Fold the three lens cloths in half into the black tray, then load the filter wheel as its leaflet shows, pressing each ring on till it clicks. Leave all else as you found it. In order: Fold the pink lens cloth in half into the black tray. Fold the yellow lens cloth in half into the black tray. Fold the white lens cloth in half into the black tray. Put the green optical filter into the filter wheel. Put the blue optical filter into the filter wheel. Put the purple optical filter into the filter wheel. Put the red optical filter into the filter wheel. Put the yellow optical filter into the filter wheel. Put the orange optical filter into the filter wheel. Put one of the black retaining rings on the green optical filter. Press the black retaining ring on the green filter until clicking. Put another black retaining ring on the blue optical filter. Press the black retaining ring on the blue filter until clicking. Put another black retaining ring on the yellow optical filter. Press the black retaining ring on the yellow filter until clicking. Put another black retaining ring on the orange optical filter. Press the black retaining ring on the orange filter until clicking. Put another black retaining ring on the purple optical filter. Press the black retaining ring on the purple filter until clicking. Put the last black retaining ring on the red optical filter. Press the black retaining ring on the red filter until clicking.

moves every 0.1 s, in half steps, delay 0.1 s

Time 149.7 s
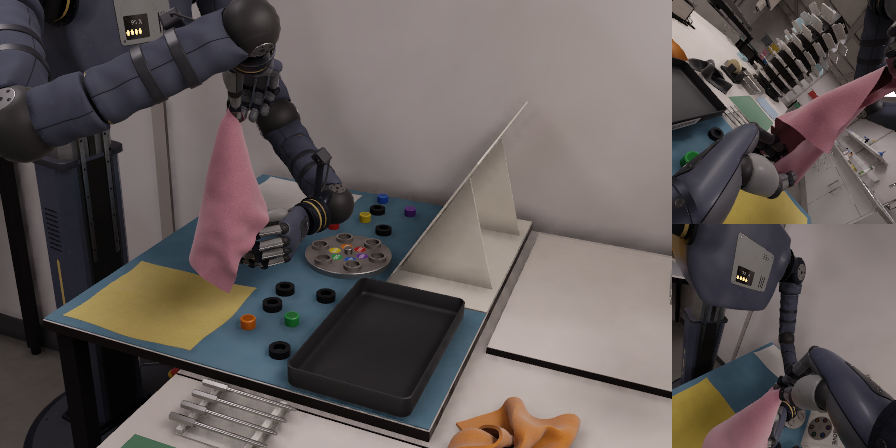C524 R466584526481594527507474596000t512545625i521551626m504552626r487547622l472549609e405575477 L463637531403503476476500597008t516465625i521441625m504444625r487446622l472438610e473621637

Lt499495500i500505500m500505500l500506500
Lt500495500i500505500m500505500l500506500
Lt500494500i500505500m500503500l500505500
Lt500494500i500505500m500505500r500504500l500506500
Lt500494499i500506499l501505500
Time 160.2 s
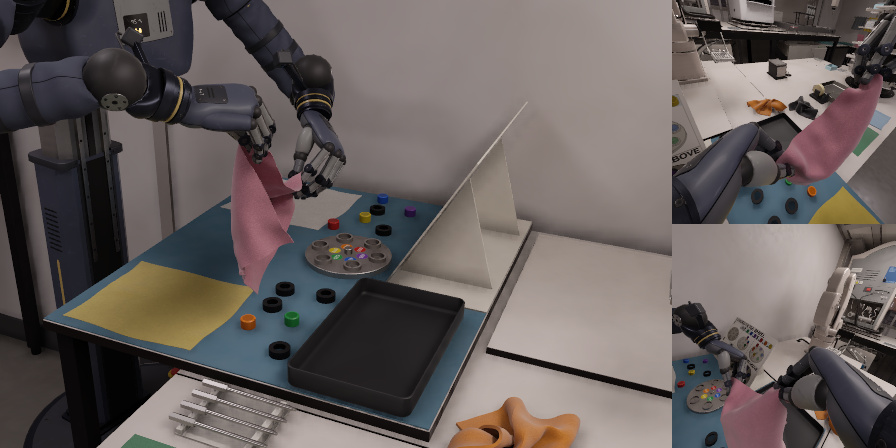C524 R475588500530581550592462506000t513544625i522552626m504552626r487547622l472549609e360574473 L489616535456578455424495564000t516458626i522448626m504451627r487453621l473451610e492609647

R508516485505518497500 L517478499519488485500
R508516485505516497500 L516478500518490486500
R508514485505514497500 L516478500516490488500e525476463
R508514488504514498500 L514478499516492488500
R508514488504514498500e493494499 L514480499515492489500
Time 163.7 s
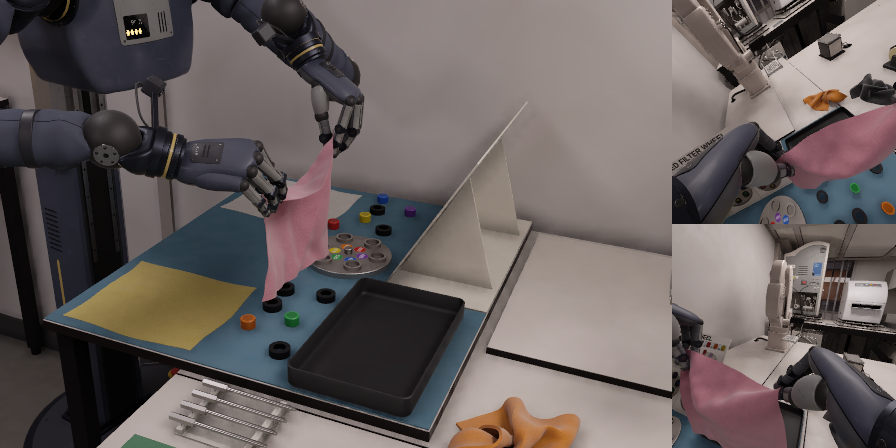C524 R482601489554572544584458465000t513544625i522552626m504551626r487547622l472549609e356576475 L502601536494599488408500539000t516458626i523447626m504451627r487453621l473451610e504592619

hold
hold
hold
hold
hold
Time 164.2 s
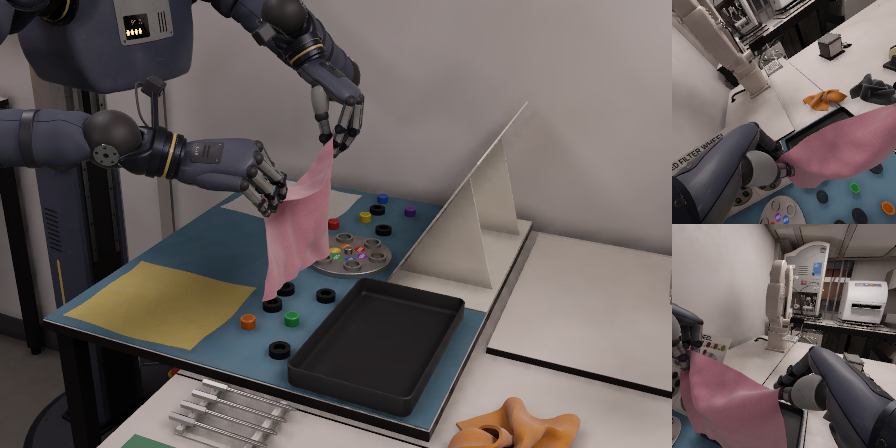C524 R482601489554572544584458465000t513544625i522552626m504551626r487547622l472549609e356576475 L502601536494599488408500539000t516458626i523447626m504451627r487453621l473451610e504592619

hold
hold
hold
hold
hold
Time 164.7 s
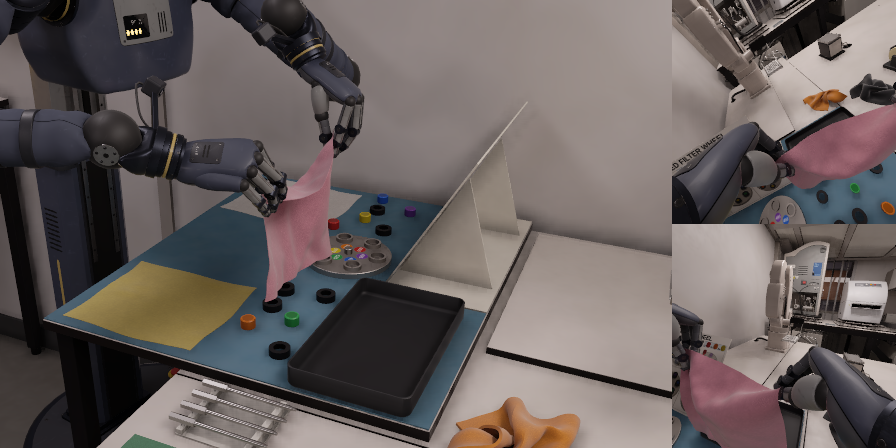C524 R482601489554572544584458465000t513544625i522552626m504551626r487547622l472549609e356576475 L502601536494599488408500539000t516458626i523447626m504451627r487453621l473451610e504592619

hold
hold
hold
hold
hold
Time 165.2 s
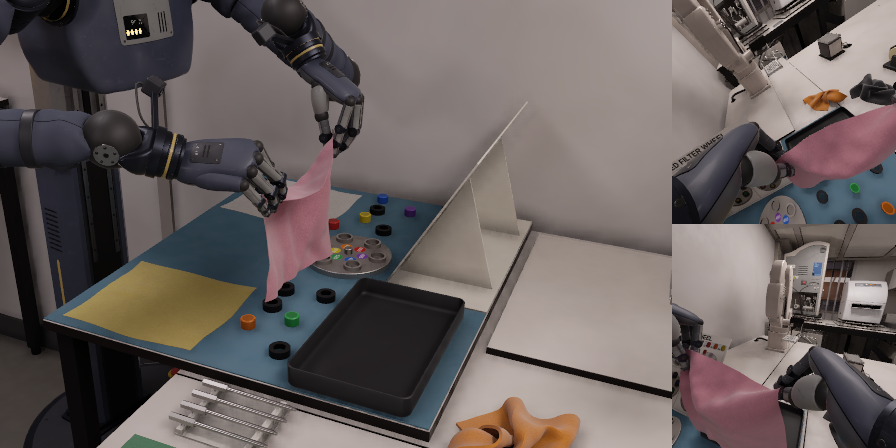C524 R482601489554572544584458465000t513544625i522552626m504551626r487547622l472549609e356576475 L502601536494599488408500539000t516458626i523447626m504451627r487453621l473451610e504592619

hold
hold
hold
hold
hold
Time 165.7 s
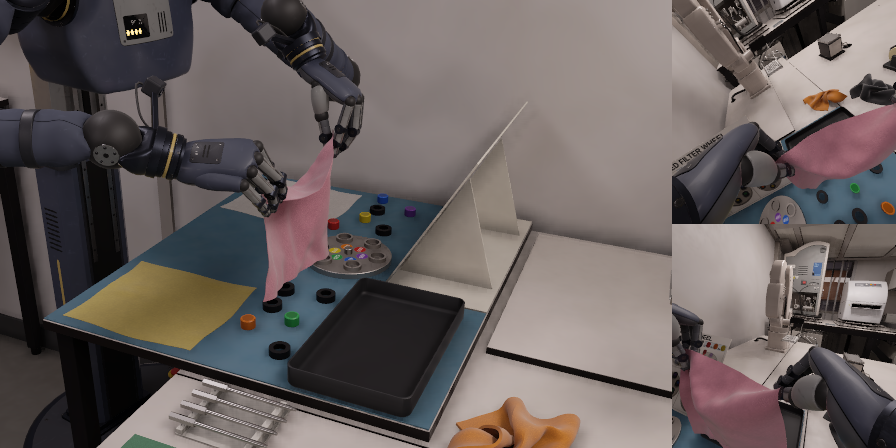C524 R482601489554572544584458465000t513544625i522552626m504551626r487547622l472549609e356576475 L502601536494599487408500539000t516458626i523447626m504451627r487453621l473451610e504592619

hold
hold
hold
hold
hold
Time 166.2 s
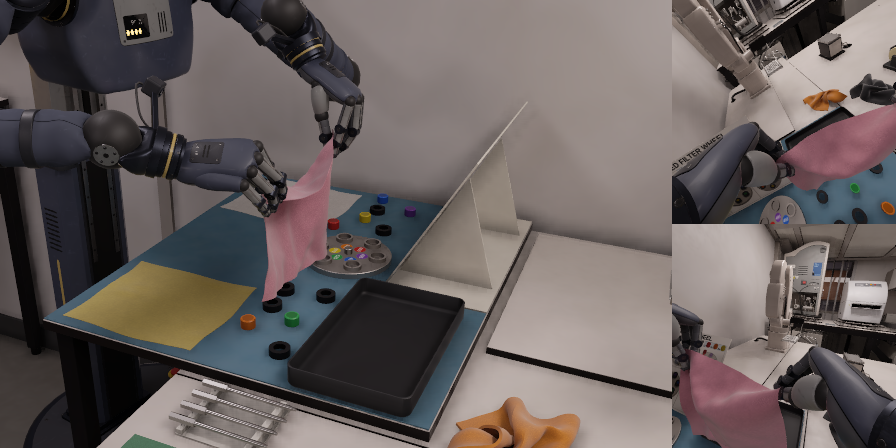C524 R482601489554572544584458465000t513544625i522552626m504551626r487547622l472549609e356576475 L502601536494599488408500539000t516458626i523447626m504451627r487453621l473451610e504592619

hold
hold
hold
hold
hold
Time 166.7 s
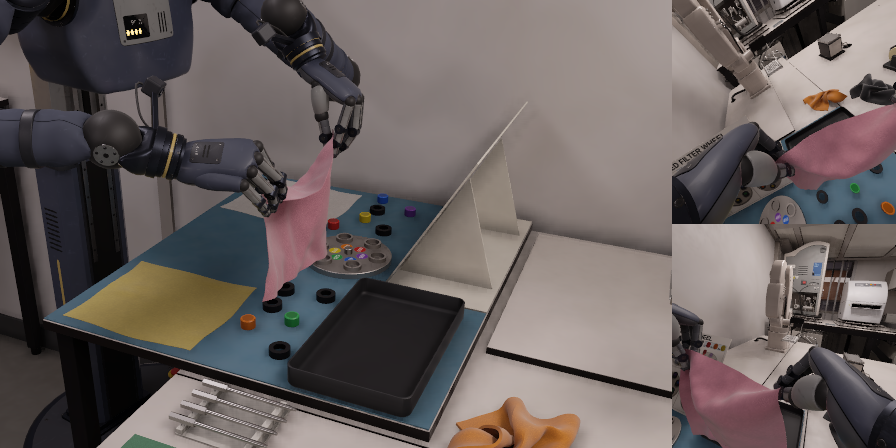C524 R482601489554572544584458465000t513544625i522552626m504551626r487547622l472549609e356576475 L502601536494599488408500539000t516458626i523447626m504451627r487453621l473451610e504592619

hold
hold
hold
hold
hold
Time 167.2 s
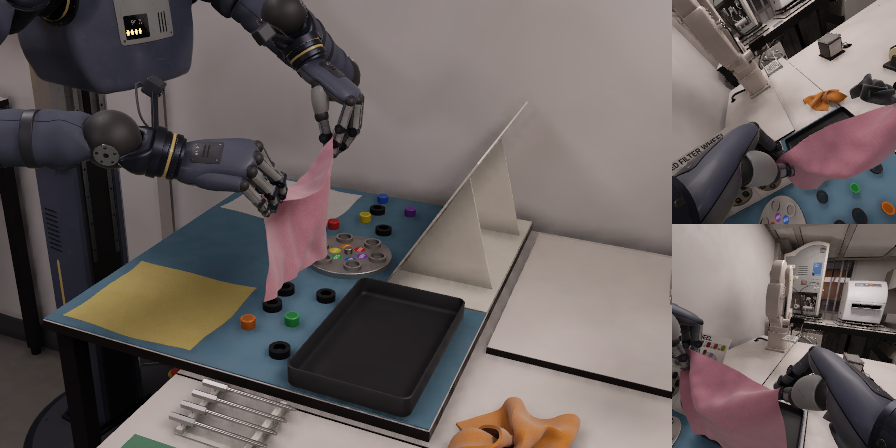C524 R482601489554572544584458465000t513544625i522552626m504551626r487547622l472549609e356576475 L502601536494599488408500539000t516458626i523447626m504451627r487453621l473451610e504592619

hold
hold
hold
hold
hold
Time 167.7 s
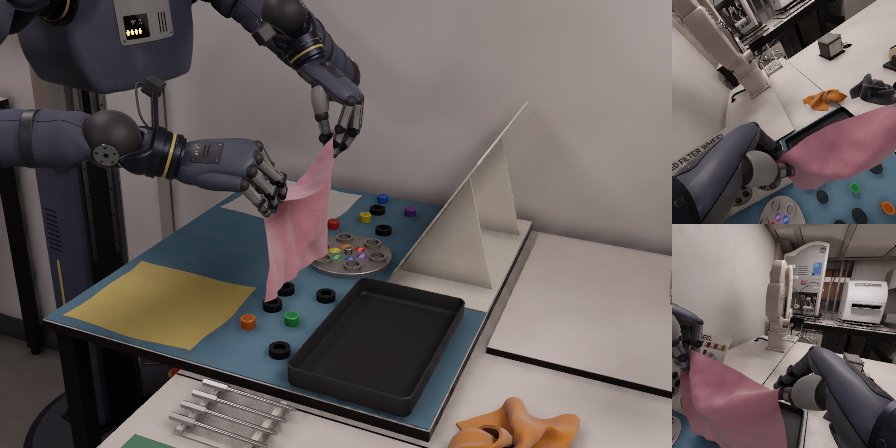C524 R482601489554572544584458465000t513544625i522552626m504551626r487547622l472549609e356576475 L502601536494599488408500539000t516458626i523447626m504451627r487453621l473451610e504592619

hold
hold
hold
hold
hold
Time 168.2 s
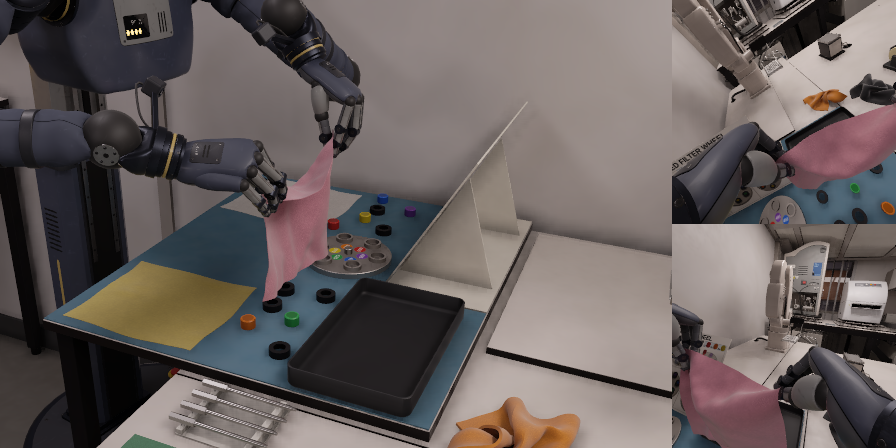C524 R482601489554572544584458465000t513544625i522552626m504551626r487547622l472549609e356576475 L502601536494599488408500539000t516458626i523447626m504451627r487453621l473451610e504592619

hold
hold
hold
hold
hold
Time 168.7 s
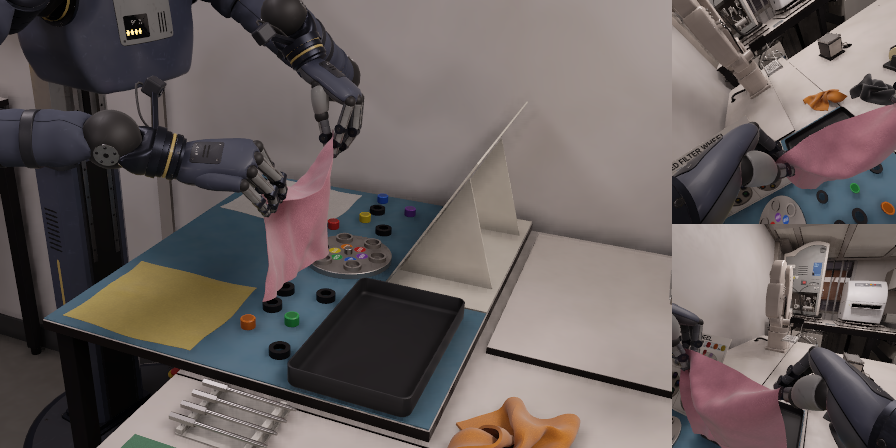C524 R482601489554572544584458465000t513544625i522552626m504551626r487547622l472549609e356576475 L502601536494599488408500539000t516458626i523447626m504451627r487453621l473451610e504592619

hold
hold
hold
hold
hold
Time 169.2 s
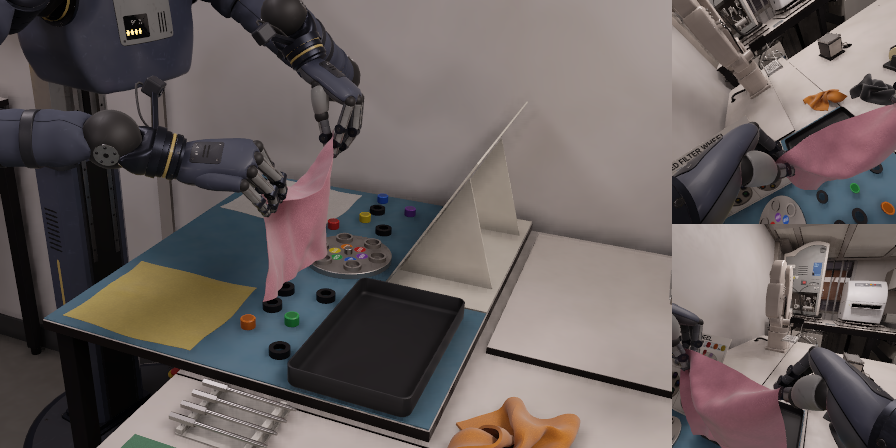C524 R482601489554572544584458465000t513544625i522552626m504551626r487547622l472549609e356576475 L502601536494599488408500539000t516458626i523447626m504451627r487453621l473451610e504592619

hold
hold
hold
hold
hold
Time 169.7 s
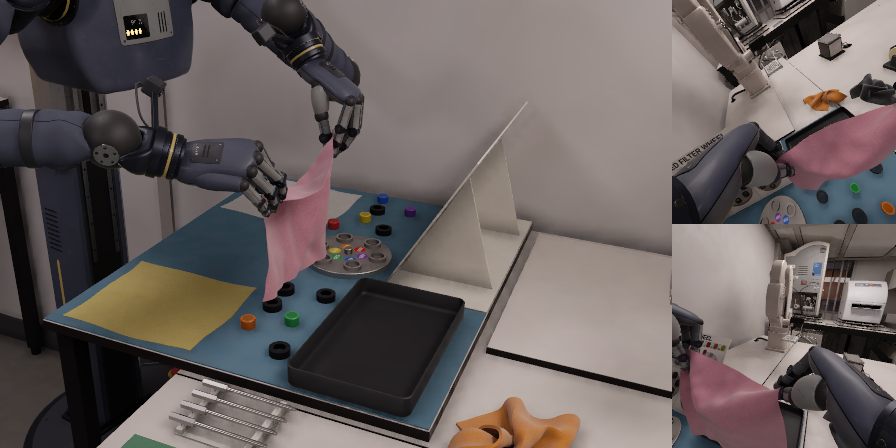C524 R482601489554572544584458465000t513544625i522552626m504551626r487547622l472549609e356576475 L502601536494599488408500539000t516458626i523447626m504451627r487453621l473451610e504592619

hold
hold
hold
hold
hold
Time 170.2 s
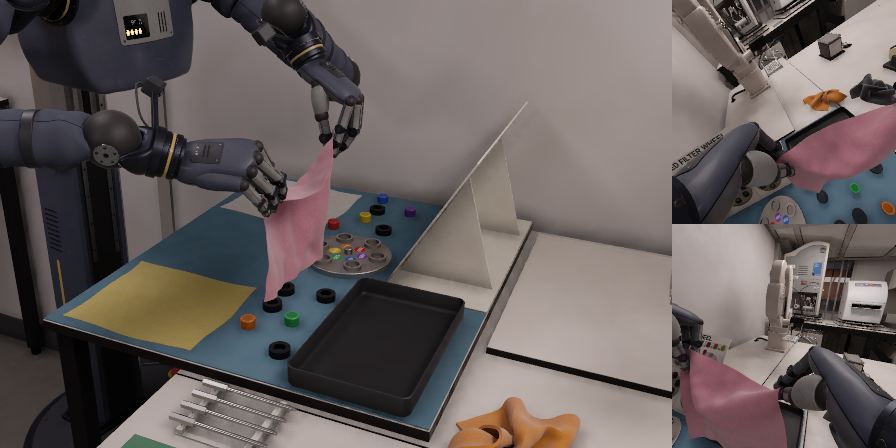C524 R482601489554572544584458465000t513544625i522552626m504551626r487547622l472549609e356576475 L502601536494599487408500539000t516458626i523447626m504451627r487453621l473451610e504592619

hold
hold
hold
R505502497 L507500498
R512504495500502500500 L514500496
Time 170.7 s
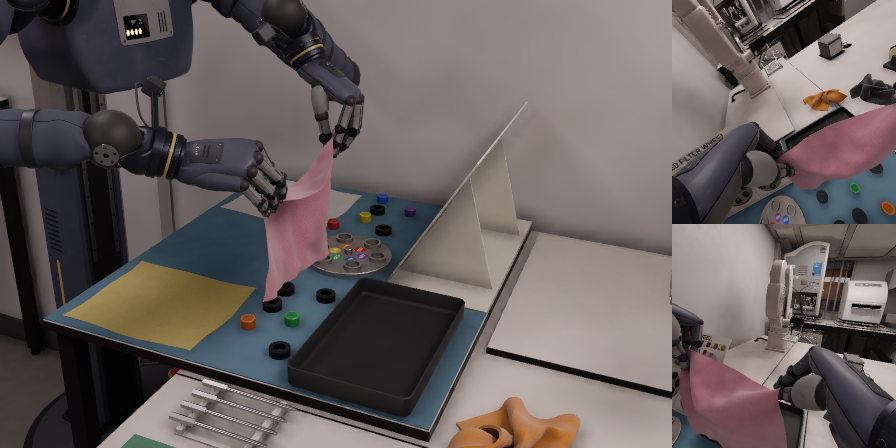C524 R483601489554572543584458465000t513544625i522552626m504551626r487547622l472549609e357576475 L503601535494599488408500539000t516458626i523447626m504451627r487453621l473451610e504592619

R518506495 L518500495
R519508493 L519500493
R522510490 L522502490
R525510490 L525504490501500498500
R530512490 L529504488
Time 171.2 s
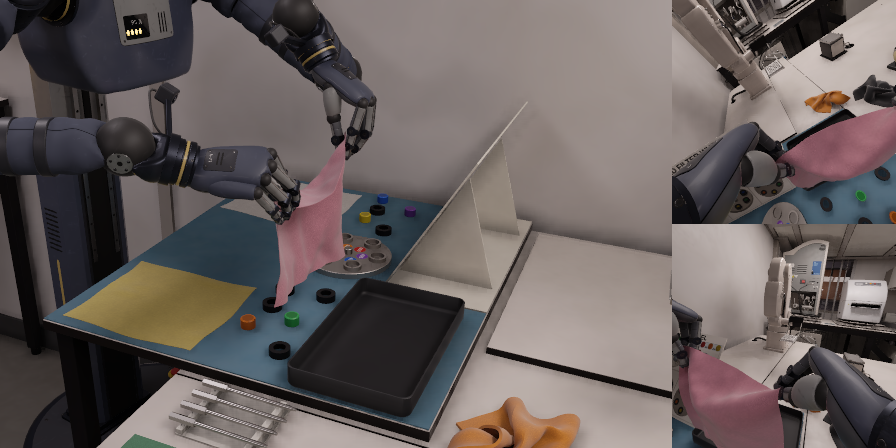C524 R488603487555572543583458464000t513544625i522552626m504551626r487547622l472549609e362580475 L508601533495599488408500539000t516458626i523447626m504451627r487453621l473451610e505591619

R536516486 L536504486501500498500
R540518485 L540506485
R543520484499502502500 L544508483501500498500
R546520481 L546510481e508484497
R547522480 L548512481501500498500
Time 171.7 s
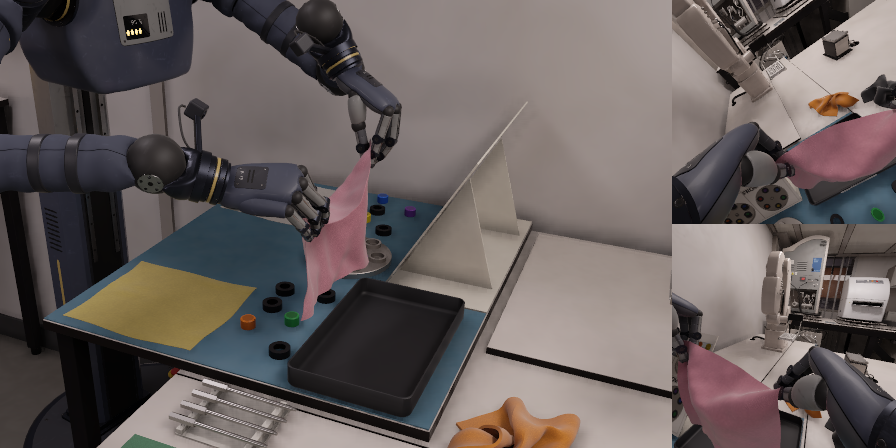C524 R500609482554572543584458464000t513544625i522552626m504551626r487547622l472549609e373585477 L520603528495599490408500540000t516458626i523447626m504451627r487453621l473451610e506588618

R550526480497500500500 L550514483
R550526480 L548514481501500498500
R548526478497502500500 L548516481501500498500
R547526480 L548518481501500498500
R544526483 L544518483501500498500
